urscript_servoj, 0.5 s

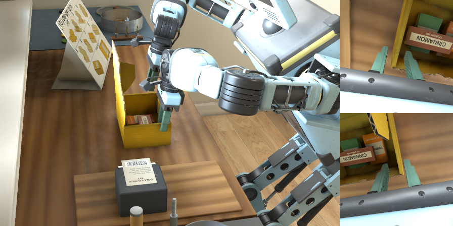R joints 152 32 -109 112 -83 74 -104, 512 -121 114, 25 1 -97, 2 -100 -1, 32. L joints 141 27 -102 107 94 -80 80, 509 83 77, 17 0 -98, 1 -100 0, 35. Torso joints 298. Base. Camera 767 1348 823, -19 -86 -48, -98 20 2
servoj([2.6612, 0.5636, -1.9071, 1.9513, -1.4434, 1.2989, -1.8226]) # right
rq_move(181) # right
servoj([2.4624, 0.4655, -1.7760, 1.8688, 1.6351, -1.3964, 1.3927]) # left
rq_move(174) # left
set_torso([0.298])
set_base([0.000, 0.000, 0.0000])

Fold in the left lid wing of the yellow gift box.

servoj([2.6141, 0.5663, -1.9947, 2.0457, -1.6514, 1.2078, -1.6885]) # right
rq_move(237) # right
servoj([2.5074, 0.6135, -1.6654, 1.7696, 1.7965, -1.4978, 1.1583]) # left
rq_move(255) # left
set_torso([0.297])
set_base([0.000, 0.000, 0.0001])
